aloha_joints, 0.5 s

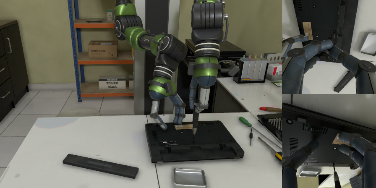R joints -23 20 74 -33 -76 -83, 636 -33 44, 25 25 -94, -45 88 11, 35, tips 0 -27 145, 12 25 147, -12 25 146. L joints -17 47 47 -5 -64 -165, 728 20 143, -17 -2 -98, 98 -7 -17, 0, tips 0 9 142, 12 -3 144, -12 -12 147. Torso joints 635. Camera 1342 -179 455, -91 6 -40, 7 100 1
[-0.300, 0.822, 0.818, -0.095, -1.119, -2.882, 0.00, 0.000, 0.009, 0.142, 0.012, -0.003, 0.144, -0.012, -0.012, 0.147, -0.395, 0.345, 1.291, -0.585, -1.322, -1.454, 0.28, 0.000, -0.027, 0.145, 0.012, 0.025, 0.147, -0.012, 0.025, 0.146, 0.635]

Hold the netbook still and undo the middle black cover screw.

[-0.326, 0.835, 0.785, -0.370, -1.237, -2.268, 0.00, 0.000, -0.010, 0.133, 0.012, 0.007, 0.139, -0.012, 0.014, 0.133, -0.390, 0.347, 1.277, -0.577, -1.313, -1.453, 0.32, 0.000, -0.033, 0.147, 0.012, 0.025, 0.147, -0.012, 0.025, 0.146, 0.635]
